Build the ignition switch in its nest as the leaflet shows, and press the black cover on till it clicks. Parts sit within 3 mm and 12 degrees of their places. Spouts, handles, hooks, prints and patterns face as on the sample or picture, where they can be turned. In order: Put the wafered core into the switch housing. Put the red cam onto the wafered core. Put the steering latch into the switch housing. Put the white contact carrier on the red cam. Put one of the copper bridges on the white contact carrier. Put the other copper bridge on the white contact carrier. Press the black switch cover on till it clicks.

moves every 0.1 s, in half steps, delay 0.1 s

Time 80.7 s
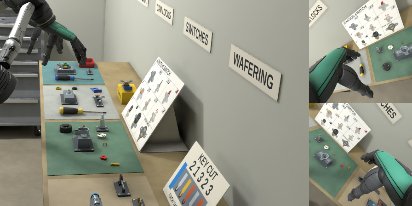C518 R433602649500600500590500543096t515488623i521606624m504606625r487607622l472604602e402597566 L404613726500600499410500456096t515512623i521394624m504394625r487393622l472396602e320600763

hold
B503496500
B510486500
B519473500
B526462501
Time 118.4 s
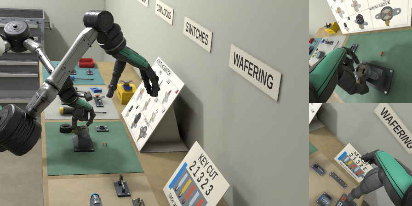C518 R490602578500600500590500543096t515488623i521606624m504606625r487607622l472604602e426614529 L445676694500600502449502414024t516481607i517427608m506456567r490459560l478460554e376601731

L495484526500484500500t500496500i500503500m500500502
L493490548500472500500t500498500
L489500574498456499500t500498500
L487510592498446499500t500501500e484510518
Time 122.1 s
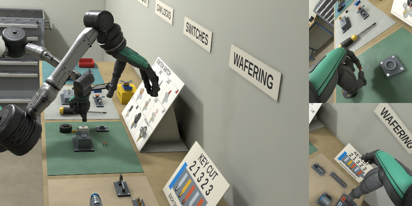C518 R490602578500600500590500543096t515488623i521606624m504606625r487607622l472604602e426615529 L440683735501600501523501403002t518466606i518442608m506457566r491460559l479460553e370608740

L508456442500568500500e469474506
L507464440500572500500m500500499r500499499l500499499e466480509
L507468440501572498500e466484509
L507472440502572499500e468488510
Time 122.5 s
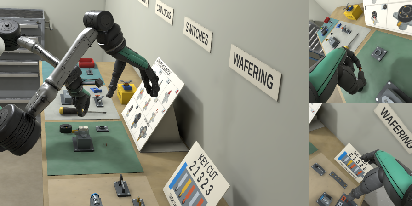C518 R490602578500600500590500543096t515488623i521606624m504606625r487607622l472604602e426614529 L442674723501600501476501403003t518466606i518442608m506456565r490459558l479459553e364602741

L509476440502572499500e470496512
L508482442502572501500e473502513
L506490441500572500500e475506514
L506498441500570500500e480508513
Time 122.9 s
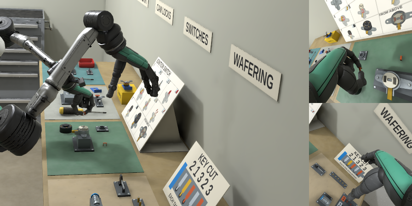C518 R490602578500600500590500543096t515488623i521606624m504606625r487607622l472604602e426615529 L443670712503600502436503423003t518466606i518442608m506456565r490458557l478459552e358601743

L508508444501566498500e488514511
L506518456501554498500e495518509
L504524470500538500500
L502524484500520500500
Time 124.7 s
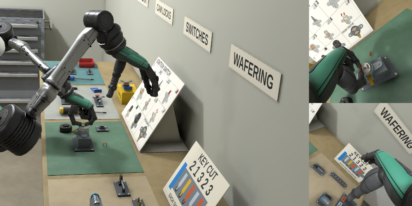C518 R490602578500600500590500543096t515488623i521606624m504606625r487607622l472604602e426615529 L445676698504600501403504475003t518466606i518442608m506456565r490458557l478459552e357606747

L498500499
hold
L500500500t501498499
Lt500499500i500501500
L500502500t500501500i500499500
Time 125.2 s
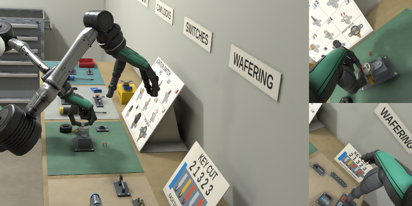C518 R490602578500600500590500543096t515488623i521606624m504606625r487607622l472604602e426615529 L445676698504600501403504475003t518466606i518442608m506456565r490458557l478459552e356606747

Lt500502500i500498500
Lt500502500i500498500
L500500500t500503500i500497500
L500498500t499505500i499495500
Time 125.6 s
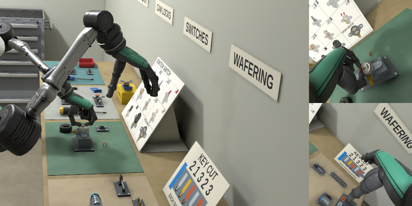C518 R490602578500600500590500543096t515488623i521606624m504606625r487607622l472604602e426615529 L445676698504600501403504475005t518468606i518440608m506456565r490458557l478459552e357606747

L500490500
L502480501i499496500m500500501
L509476498500502500500t500500501m500501505r500500502l500501502
L521480498499504502500m500500506r500503504l501503503
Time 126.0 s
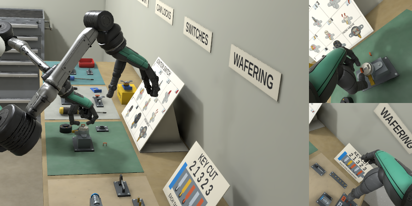C518 R490602578500600500590500543096t515488623i521606624m504606625r487607622l472604602e426615529 L445674698504600501403504475012t517473606i517435608m506456565r490458557l478459552e356605747

L549486495501506502500t500499500m500500506r500501506l500502505e537490479
L575496492501510504500m500500505e556494472
L586512489501512504500r500499503l500500503e568502465
L579528491499510504500r500500502
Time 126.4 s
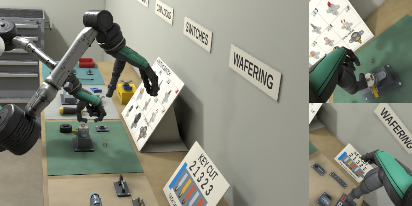C518 R490602578500600500590500543096t515488623i521606624m504606625r487607622l472604602e426614529 L454671697502600501402502479012t517472606i517434608m506456572r490460563l478461557e363604743

L553544496499506502500m500500501r500500502l501500502
L527554499
L508558500r500500501
L502554501
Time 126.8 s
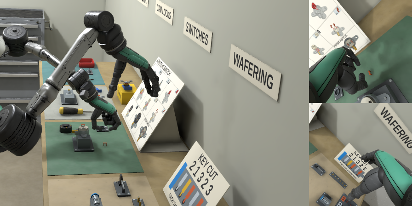C518 R491602578500600500590500543096t515488623i521606624m504606625r487607622l472604602e426615529 L466678695499600501401499484012t517472606i517434608m506457574r490459565l479461559e373608738

L500540500
L500522500e504504499
L498508499500502500500
hold
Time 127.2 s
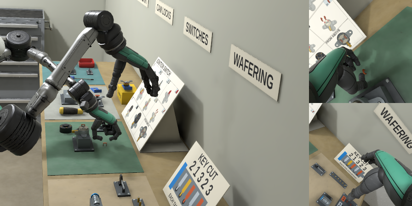C518 R490602578500600500590500543096t515488623i521606624m504606625r487607622l472604602e426615529 L466688695500600500401500484012t517472606i517434608m506457574r490459566l479461559e375612738

hold
L500500500
hold
L499506502
L498514501498502499500
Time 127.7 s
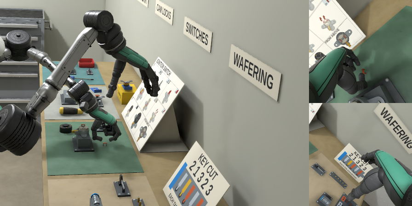C518 R490602578500600500590500543096t515488623i521606624m504606625r487607622l472604602e426615529 L466689695500600500401500485012t517472606i517434608m506457574r490459566l479461559e375611738

L498518501498504499500
L498516501t500497500i500503500
L499512502t501495500i501505500
L500508500
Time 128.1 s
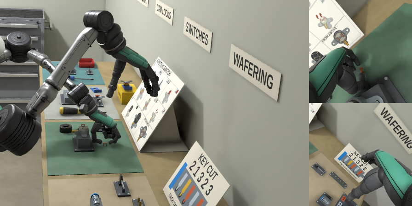C518 R490602578500600500590500543096t515488623i521606624m504606625r487607622l472604602e426615529 L466692696500600500401500486011t517472606i517434608m506457574r490459566l479461559e375613739

Lt500497500i500505500
Li500505500
Lt500499500i501505500
L498500499t500502499i500501499
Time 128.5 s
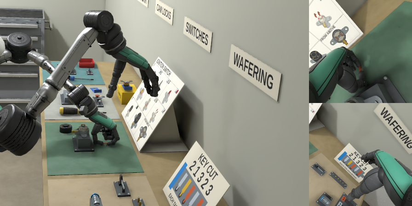C518 R490602578500600500590500543096t515488623i521606624m504606625r487607622l472604602e426615529 L466693696500600500401500487004t518467606i518440608m506457574r490459566l479461559e375614739

Lt500499498i500502498m500500499r500500499l500500499
Lt500498498i500502498m500500497r500500497l500500497
Lt501496499i501503499l501500497
L500498500m500500497r500500497
